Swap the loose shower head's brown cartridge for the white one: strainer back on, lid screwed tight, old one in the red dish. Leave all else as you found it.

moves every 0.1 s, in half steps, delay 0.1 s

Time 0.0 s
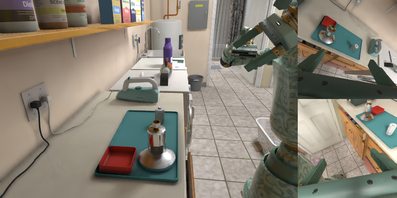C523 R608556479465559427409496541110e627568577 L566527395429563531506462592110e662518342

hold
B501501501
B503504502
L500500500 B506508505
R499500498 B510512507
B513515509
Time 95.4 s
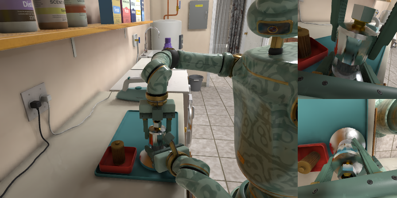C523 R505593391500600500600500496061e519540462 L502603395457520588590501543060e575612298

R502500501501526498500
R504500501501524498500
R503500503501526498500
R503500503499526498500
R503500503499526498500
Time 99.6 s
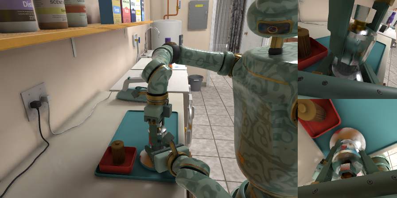C523 R505593391500600500536500593060e520534462 L502603395458520588590500543060e575612298

R501500502501522498500
R501498502501526498500
R501500502500528500500
R501500502501526498500
R501500502501526498500
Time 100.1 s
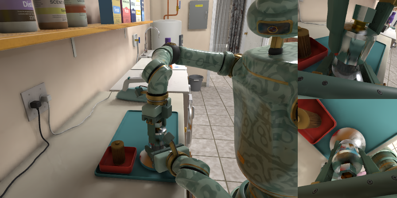C523 R505593391500600500556500583060e520535462 L502603395458520588590500543060e575612298

R501500502500528500500
R501498502501528498500
R501498502501526498500
R501500502501526498500
R501500502501528498500
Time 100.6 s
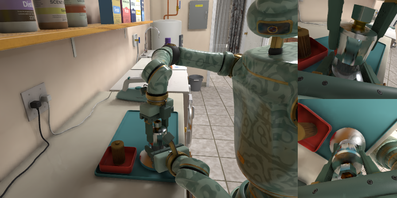C523 R505593391500600500574500567060e520536462 L502603395458520588590500543060e575612298

R501500502501530498500
R501500502501528498500
R501500502501528498500
R501500502501530498500
R503498503501528498500
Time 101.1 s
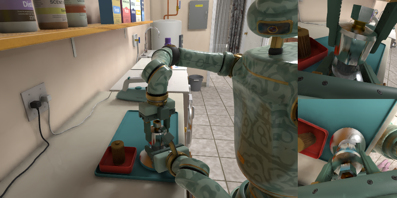C523 R505593391499600500588500547060e520536462 L502603395458520589590500543060e575612298

R503498503501522498500
R503498503501516498500
R502498501500500500500 L502498501500500500500
hold
hold
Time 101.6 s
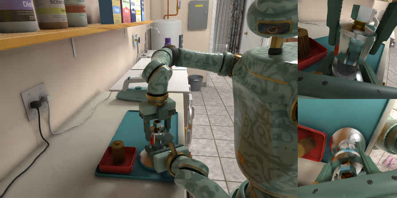C523 R505593391499600500591501542060e520537462 L502603395459520589591500542060e574612298

hold
hold
R500498500500508500500
R500498500500516500500
hold
R500500500500512500500
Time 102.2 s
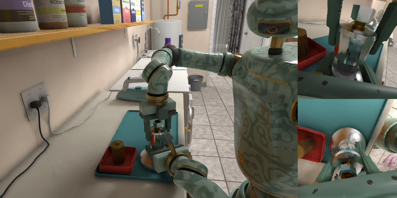C523 R505593391500600501592500538060e520537462 L502602395462520590592500539060e573611297

hold
hold
R498500499499506502526 L496498499499492502530
R498500499499502502500
R500498500500502500500
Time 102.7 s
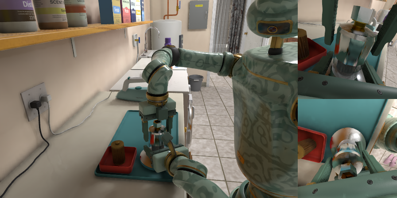C523 R505593391499600500592501538086e520537462 L502602395461520590592501540090e574611297

R502496501 L501498496
R502478501 L507496483
R502454501500504500500 L513492468500498500500
R502428501500506500500 L521486456
R502410501498504501500 L524480445
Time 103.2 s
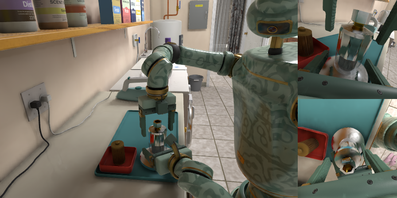C523 R505584391499600500593501536086e521531462 L505601389458520589591501542090e578609292

R503412505492502512500 L526472441
R504426516487502523500 L525462443
R513450541483502529500 L524452447
R524474567483500530500 L520448452
R530484577483500530500 L516456465
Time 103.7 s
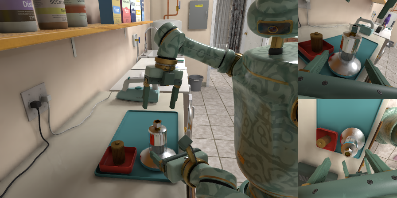C523 R508567400478597488591525533086e526523478 L511590373458520589591501542090e587597278

R531488573484500527500 L511468476
R524492559490500520500 L506482487
R516496540494500513500
R507498519496500507500
R503500505
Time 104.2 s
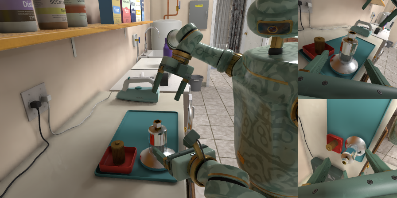C523 R513565413461589478585544529086e532526497 L513586370459520589591501542090e588594275

hold
hold
hold
hold
hold
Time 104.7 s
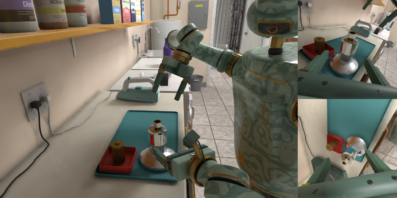C523 R513565413461590478585544529086e532526497 L513586370459520589591501542090e588594275

hold
hold
hold
hold
hold
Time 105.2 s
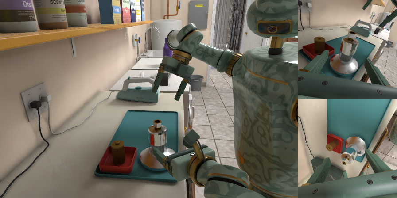C523 R513565413461590478585544529086e532526497 L513586370459520589591501542090e588594275

done
